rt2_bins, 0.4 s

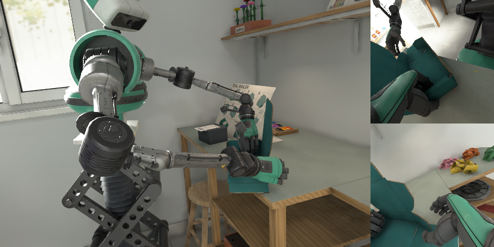R 485 -213 60, 20 83 -52, 96 -27 -6, 53, tips 15 13 124, 21 81 125, 4 81 125, -12 81 122, -28 83 109. L 506 75 18, 4 12 -99, 30 95 12, 14, tips 15 -31 125, 21 -59 124, 4 -61 125, -13 -62 122, -27 -65 109. Base. Camera 180 -1002 422, 7 97 -23, 99 -9 -9

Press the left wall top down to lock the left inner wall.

0 138 162 124 134 127 128 115 128 128 128 128 128 128 128 128 128 128 128 128 128 128 128 128 128 128 128 128 128 211 128 127 127 128 126 129 127 127 127 128 128 128 128 128 128 128 128 128
